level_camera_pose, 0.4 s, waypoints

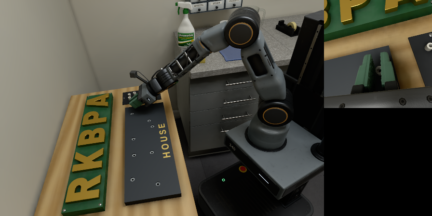R -176 607 748, -81 59 -2, -3 -1 100, 13. Base. Camera 1523, -6 65 75, 100 9 0
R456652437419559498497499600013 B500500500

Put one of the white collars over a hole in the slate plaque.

R457651433419559497496499600000
